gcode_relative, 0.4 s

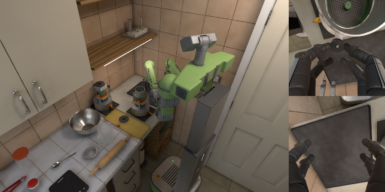R 445 -296 189, 0 0 -100, 8 100 0, 105, tips 19 -61 146, 18 61 146, -18 61 147, -18 -61 147. L 494 -82 233, 0 0 -100, 99 -11 0, 23, tips 18 20 148, 18 -19 147, -18 -15 147, -18 16 146. Base. Camera -390 875 1221, 54 -55 -63, -71 -71 0

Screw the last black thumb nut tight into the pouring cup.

T1 G91 G1 X0.0 Y0.0 Z0.0 A0.0 B0.0 C0.0 S105.6
T2 G91 G1 X0.0 Y0.0 Z0.0 A0.0 B0.0 C0.0 S4.3
T2 M100 (thumb) 0.1 -30.3 -15.2
T2 M100 (index) 0.0 40.0 -22.5
T2 M100 (middle) 0.0 38.0 -20.5
T2 M100 (ring) 0.0 -37.9 -20.0
